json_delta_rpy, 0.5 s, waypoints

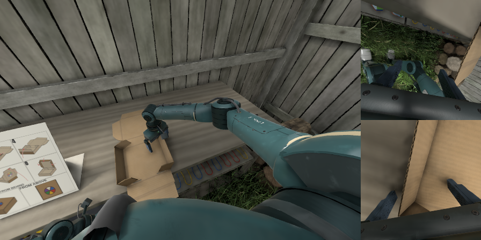R 537 -93 843, 0 -4 -100, -47 88 -4, 110. L 285 129 771, 1 -67 -74, 0 -74 67, 79. Base. Camera 105 -33 1407, 67 -29 -69, -39 -92 0

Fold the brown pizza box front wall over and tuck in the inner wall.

{"right": {"position": {"x": 0.3, "y": -0.1, "z": -12.1}, "rotation": {"roll": 0.0, "pitch": -0.1, "yaw": 0.0}}, "left": {"position": {"x": -1.9, "y": -8.6, "z": 27.0}}}
